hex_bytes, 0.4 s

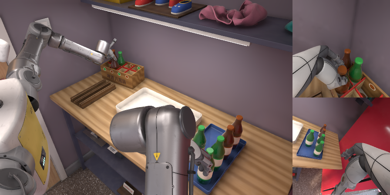R 72 478 324, 0 100 0, 94 0 34, 104, tips 9 -10 133, 25 112 135, 7 113 135, -11 113 131. L -242 663 1360, 44 81 39, 65 2 -76, 22, tips 15 -30 134, 25 -66 136, 6 -69 135, -11 -46 60. Base. Camera 1694, -1 60 80, 100 2 0

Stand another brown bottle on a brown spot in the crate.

8048048018008008000008008008008008008008008008008008008007F17F980F800800800BF77F48307FD8037C08038017C3801800800800800800800
